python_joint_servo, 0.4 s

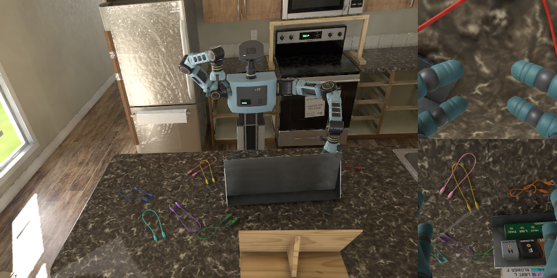R joints -17 142 57 92 -36 108 136, 363 -194 450, 0 0 -100, 0 100 0, 112, tips 19 -66 131, 19 66 131, -19 66 131, -19 -66 131. L joints 106 54 -122 71 -74 77 141, 545 405 89, -1 -1 -100, -62 78 0, 36, tips 19 26 110, 19 -26 110, -19 -26 110, -19 26 110. Torso joints 764. Base. Camera 1915 -90 1146, -84 -10 -54, -7 99 -8
right.servo_j([-0.289, 2.481, 0.994, 1.600, -0.631, 1.889, 2.371])
right.gripper.move(0.112)
right.move_thumb(0.019, -0.066, 0.131)
right.move_index(0.019, 0.066, 0.131)
right.move_middle(-0.019, 0.066, 0.131)
right.move_ring(-0.019, -0.066, 0.131)
left.servo_j([1.858, 0.938, -2.121, 1.232, -1.294, 1.343, 2.459])
left.gripper.move(0.036)
left.move_thumb(0.019, 0.026, 0.110)
left.move_index(0.019, -0.026, 0.110)
left.move_middle(-0.019, -0.026, 0.110)
left.move_ring(-0.019, 0.026, 0.110)
torso.move(0.764)
base.move(0.000, 0.000, 0.000)

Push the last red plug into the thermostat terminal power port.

right.servo_j([-0.289, 2.483, 0.994, 1.597, -0.631, 1.890, 2.370])
left.servo_j([1.797, 1.025, -2.181, 0.936, -1.203, 1.341, 2.610])
left.move_index(0.019, -0.027, 0.110)
left.move_middle(-0.019, -0.027, 0.110)
left.move_ring(-0.019, 0.027, 0.110)
